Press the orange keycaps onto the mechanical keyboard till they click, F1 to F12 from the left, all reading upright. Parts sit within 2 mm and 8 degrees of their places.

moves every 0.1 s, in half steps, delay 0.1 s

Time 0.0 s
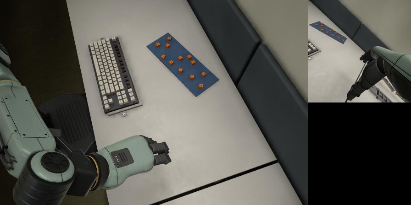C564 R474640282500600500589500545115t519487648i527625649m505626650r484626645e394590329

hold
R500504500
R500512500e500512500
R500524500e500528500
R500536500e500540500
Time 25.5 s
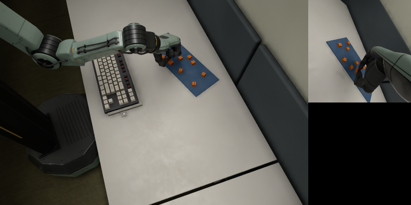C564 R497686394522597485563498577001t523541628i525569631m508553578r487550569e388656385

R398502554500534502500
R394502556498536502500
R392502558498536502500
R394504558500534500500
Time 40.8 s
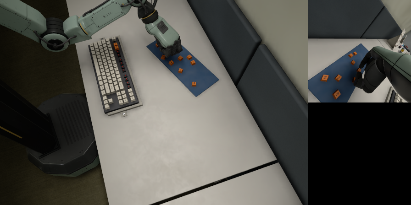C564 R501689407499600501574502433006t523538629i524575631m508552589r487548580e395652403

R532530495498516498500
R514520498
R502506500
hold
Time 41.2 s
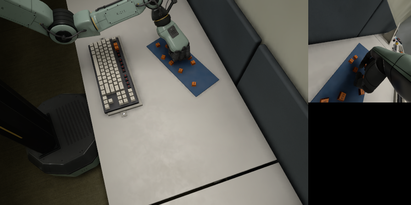C564 R509695406499600500565501424006t523538629i524575631m508552589r487548580e403646405

hold
R512510496
R522522493
R518524493
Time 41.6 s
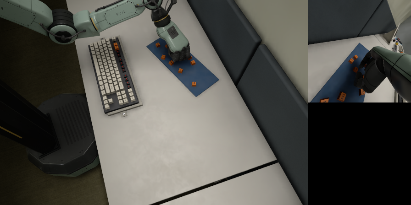C564 R509696405500600500565500424006t523538629i524575631m508552589r487548580e403646405

R508518496i500498500
R502510498t500504500i501494500
hold
R500502500i501494500
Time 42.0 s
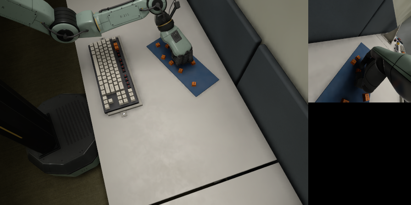C564 R512700405499600500565500424004t523539629i524573631m508552589r487548580e405644405

Rt500498500i500499499
Rt500501499i500497498m500500499r500500499
Rt500503498i500496497m500500496r500500496
hold
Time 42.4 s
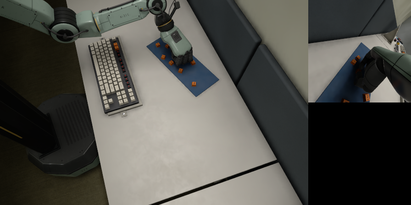C564 R512700405500600500565500424001t523540629i524570631m508552589r487548580e405644405

Rt500504498i501496498m500500496r500500496
R500498500m500500496r500500497
R500492500500498498500m500500496r500500497
R500488500500490498500m500500496r500501497
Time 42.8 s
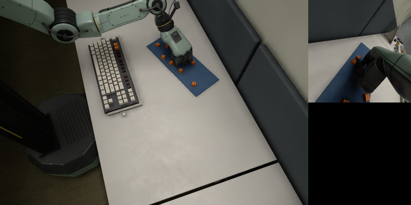C564 R512700405500600500565500424001t522540628i524569631m508552584r487548574e405644405

R500490498500480500500
R502494498500466500500m500501497r500501498
R502498500500450500500
R502500500502442500500r500501498
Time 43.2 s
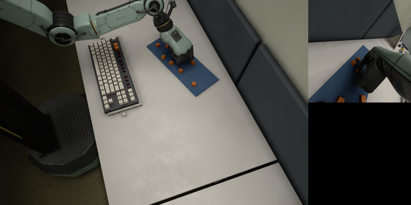C564 R512698404500600500576500435001t522540628i525570631m508553579r487549571e402647403

R502500500502438500500
R502500500502436500500
R502500500502438500500
R502498500502440498500
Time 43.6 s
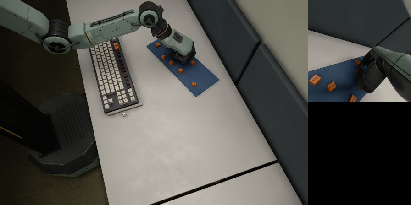C564 R512698405499600500597501476002t522540628i525570631m508553578r487550570e398651397

R502500500502440498500
R502502502502442500500
R502502502502446500500
R502502502502450500500
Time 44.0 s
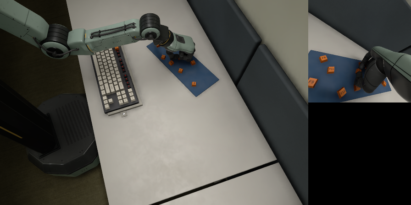C564 R513698405500600500598500521002t522540628i525570631m508553578r487550569e399650391

R500504500502462500500
R500504500502476500500
R500506500500488500500
R500506500t501504499r500501500
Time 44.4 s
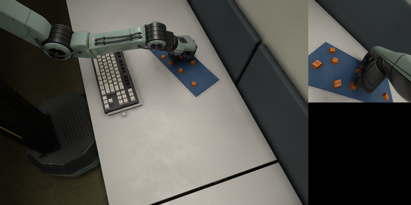C564 R513699405500600500587500549002t522540628i525570631m508553578r487550569e403647388

Rt500502499i500498499
Rt500499500i500501500r500499500
Rr500499500
hold
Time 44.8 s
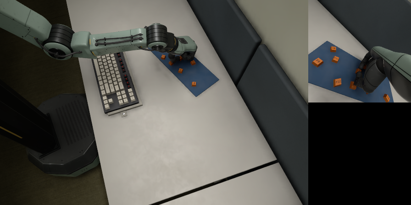C564 R513700405501600500586500550002t522540629i524570631m508553578r487551569e403647388

Rt500497500i499504500m500499504r500499504
Rt500498500i499504500m500500507r500499507
Rt500499500m500499508r500499507
Rm500500507r500500505
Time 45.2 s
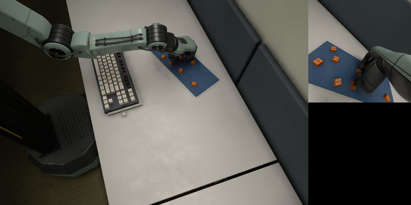C564 R513700405501600500587500550006t522538628i524573631m508552582r487549573e403647388

Rr500500503
Rr500500502
Rm499500501
Rr500500501
hold
R500494500
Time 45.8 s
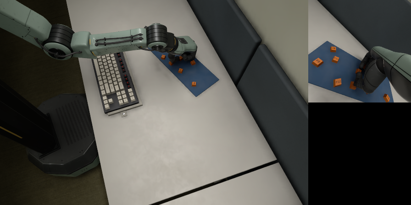C564 R513700405501600500587500550006t522538628i524574631m508552589r487549579e403647388

R500486500
R500484500500504500500
R498486500500512500500
R496490502500524502500
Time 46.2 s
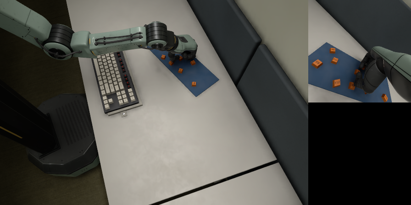C564 R513697405501600500587499549006t522538628i524574631m508552589r487549579e403647388

R496492502500538502500
R496496502500550500500
R494496502500558498500
R494498502500560500500
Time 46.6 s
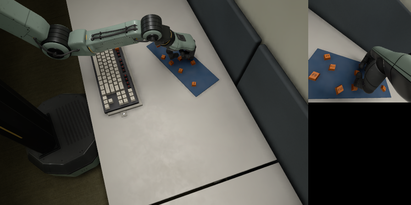C564 R512696405500600501597500524006t522538628i524574631m508552589r487549579e399650391

R494498502498560500500
R494500502498562500500
R492500502498564500500
R494500502498564500500
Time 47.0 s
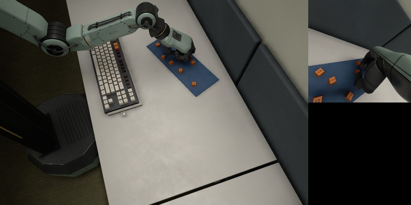C564 R511695405500600501597500477006t522538628i524574631m508552589r487549579e396652397

R494500504498566500500
R492500504498568502500
R494498504498562502500
R496498504498552502500
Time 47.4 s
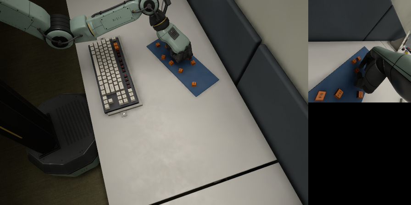C564 R509695406501600501574500433006t522538628i524574631m508552589r487549579e400648403

R496498502498536502500
R496498502498522500500
R498498500500510500500
hold
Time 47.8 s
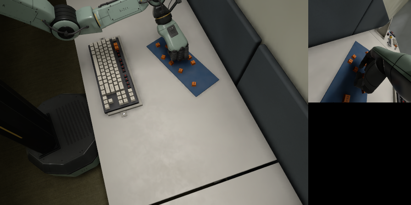C564 R509695406501600500551500414006t522538628i524574631m508552589r487549579e406643408

hold
hold
R512510494500502502500
R522520489500506500500
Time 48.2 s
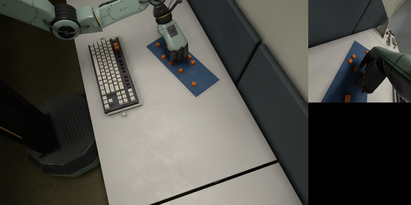C564 R509695406500600500550500414006t522538628i524574631m508552589r487549579e406643408

R518522489500504500500
R506520494t500501500i500498500
R500512498t500505500i501495500
Ri501495500
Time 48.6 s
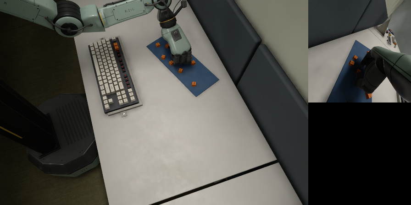C564 R512699405500600500548500412006t522538628i524574631m508552589r487549579e410640407

R500502500i501494499
Rt500498500i500499499
Rt500500499i500497498m500500499r500500499
Rt501502498i501496498m501500496r500500496
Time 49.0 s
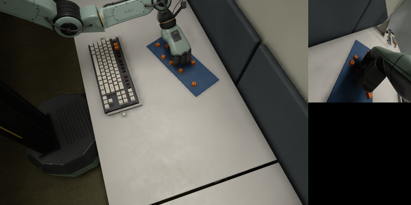C564 R512700404500600500548500412001t522541629i524570631m507552589r487549579e410640407

hold
Rt501504499m500500496r500500496
R498486500t500504499i500497499m500500496r500500497
R498462500m500500496r500500497
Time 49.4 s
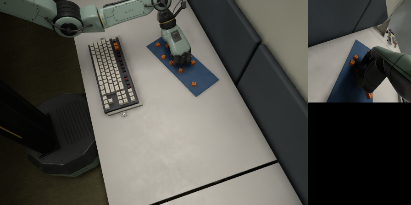C564 R512700404500600500548500412001t523540628i525569631m508552585r487549575e410640407

R490448502500494500500m500500496r500501497
R474450505500486500500
R456464506500478500500m500501497r500501497
R442478506500470500500
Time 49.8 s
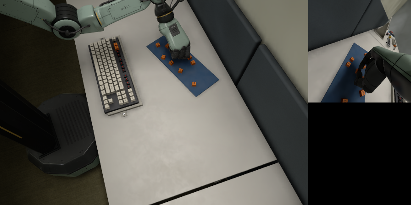C564 R509690405500600500553500415001t522541628i524570631m508552580r487550572e406643407

R434486508500466500500
R428490509500462502500
R420496511500456502500
R412500511500454500500
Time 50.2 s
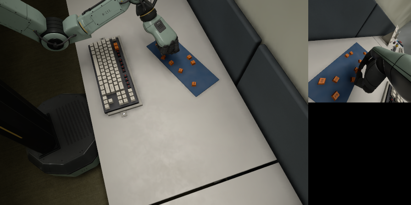C564 R495686407500600500572500431002t522541628i524570631m508553578r487550570e390655403

R400500514500448500500
R388502516500440502500
R382506516500438502500
R380510516500436502500
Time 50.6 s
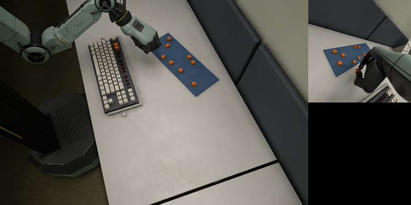C564 R473686410501600500594499465002t522541628i524570631m508553578r487550569e367664396

R390512516502442502500
R406514515502450502500
R432518510500464502500
R458522507500476502500
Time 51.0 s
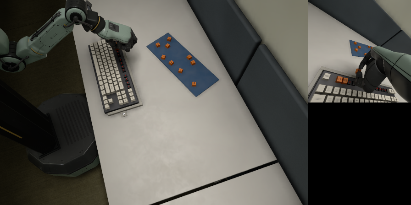C564 R450688413501600500600499507002t522541628i524570631m508553578r487550569e343667390

R478516505502488502500
hold
hold
R500508498
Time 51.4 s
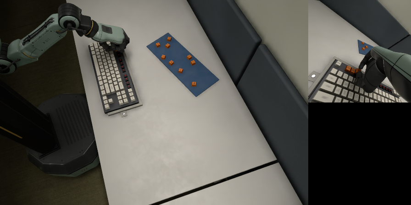C564 R444691414500600500598500518002t522541628i524570631m508553578r487550569e337667389

R502516496t500503499r500501500
R500516498t500501500i500499500
R500512500t500499500i500501500r500499500
Rr500499500
